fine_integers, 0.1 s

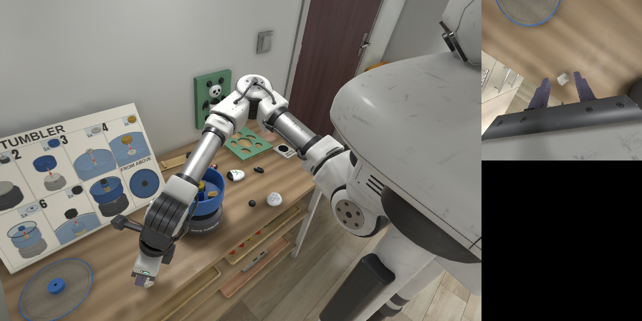R 421 427 63, 16 29 -94, 87 -49 0, 46. Base. Camera 59 410 671, 66 -40 -63, -46 -89 8
42056,42696,6284,-25366,-14815,-4296,4594,0,0,0

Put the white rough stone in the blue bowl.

42019,42697,5685,-27709,-11098,-4720,4337,-1,1,0
